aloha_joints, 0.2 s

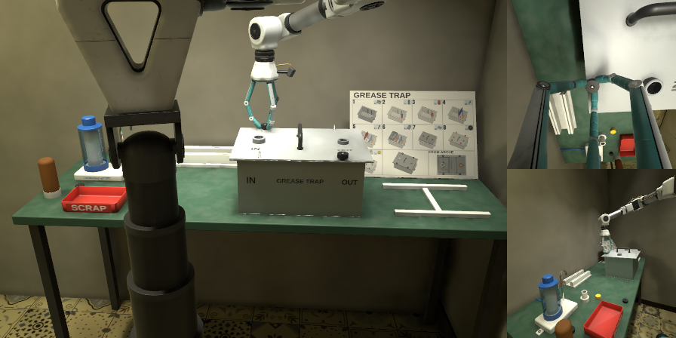R joints 88 63 -108 89 -91 70 77, 508 -358 196, 0 0 -100, -63 77 0, 20, tips 0 -16 198, 18 4 198, -9 13 198. Torso joints 479. Base. Camera -801 -38 610, 90 -19 -39, -22 -98 -1
[1.535, 1.106, -1.882, 1.561, -1.589, 1.224, 1.345, 0.12, 0.000, -0.016, 0.198, 0.018, 0.004, 0.198, -0.009, 0.013, 0.198, 0.479, 0.000, 0.000, 0.000]

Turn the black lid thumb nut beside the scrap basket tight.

[1.538, 1.106, -1.881, 1.569, -1.597, 1.232, 1.425, 0.36, 0.000, 0.027, 0.177, -0.039, -0.020, 0.164, 0.037, -0.025, 0.164, 0.479, 0.000, 0.000, 0.000]
